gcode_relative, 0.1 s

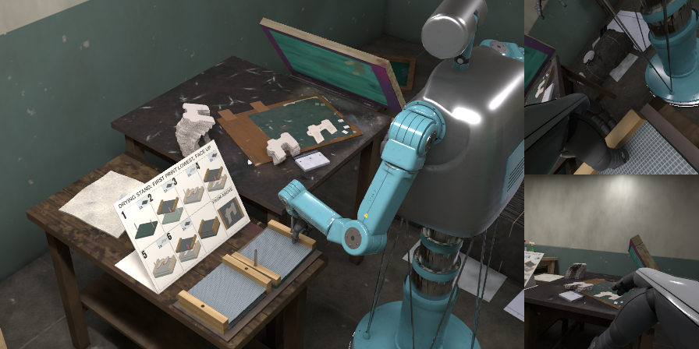R 241 -339 199, 43 61 -67, 89 -17 41, 96, tips 15 -12 123, 21 106 124, 4 106 125. L 367 227 45, 14 20 -97, 1 98 21, 37, tips 15 -21 124, 21 -73 125, 4 -73 125. Base. Camera -502 1583 1500, 48 -64 -60, -80 -60 1

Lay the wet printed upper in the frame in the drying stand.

T2 G91 G1 X0.0 Y0.0 Z0.0 A0.0 B0.0 C0.0 S40.1
